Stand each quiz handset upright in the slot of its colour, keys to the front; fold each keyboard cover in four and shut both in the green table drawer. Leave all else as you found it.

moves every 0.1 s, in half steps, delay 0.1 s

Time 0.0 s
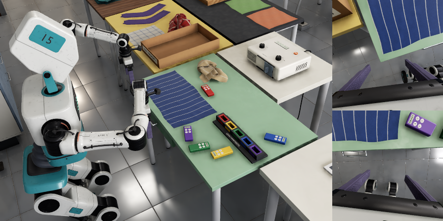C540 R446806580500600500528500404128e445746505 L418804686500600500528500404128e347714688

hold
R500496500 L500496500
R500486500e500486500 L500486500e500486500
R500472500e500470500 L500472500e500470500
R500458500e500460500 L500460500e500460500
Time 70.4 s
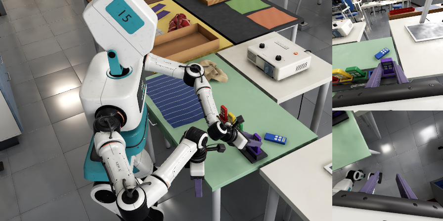C540 R504774460500600500493500400063e455713403 L574790531570563535544500410039e509727577

L500506498
hold
L502506498
L502506498
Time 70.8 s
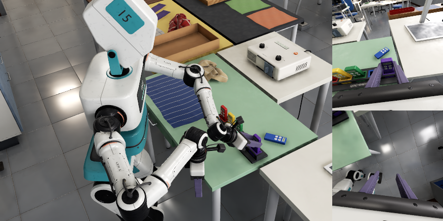C540 R504774460500600500494500400063e455713403 L574791531570563534544500410039e508727577

L500506498
L500504498
L500504498
L500504498
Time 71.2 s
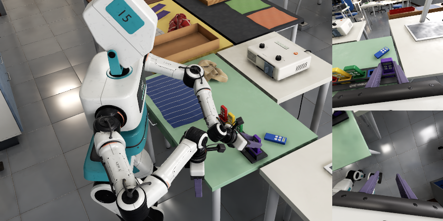C540 R504774460500600500493500400063e455713403 L574792531570563534544500410039e508728577

L500506498
L500506498
L502506498
L502504498
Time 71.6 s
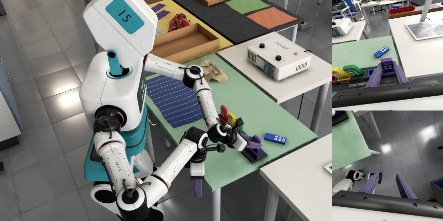C540 R504774460500600500493500400063e455713403 L574793531570563534544500410039e508729577

L500504498
L500506498
hold
hold
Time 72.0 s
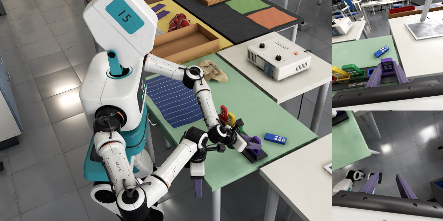C540 R504774460500600500493500400063e455713403 L574794531570563534544500410039e508729577

L500502498
L500504498
L500506498
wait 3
L500508500
L500506500
hold
L498506502498500502500
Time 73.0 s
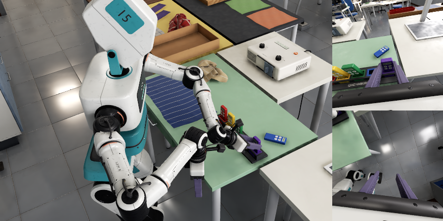C540 R504774460500600500493500400063e455713403 L574794531570562534544500410039e508730577

L500506500
hold
L500506502
L500506500
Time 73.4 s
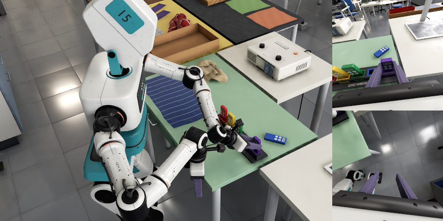C540 R504774460500600500493500400063e455713403 L574794531570563534544500410039e508730577

L500506498
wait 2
L498508496
L496506498
hold
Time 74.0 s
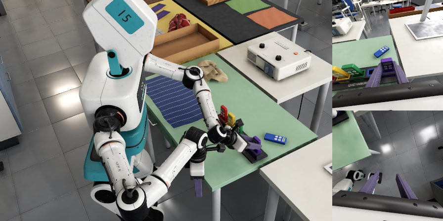C540 R504774460500600500494500400063e455713403 L574794531570562535544500410039e508730577

hold
L496508500
L498508502
hold
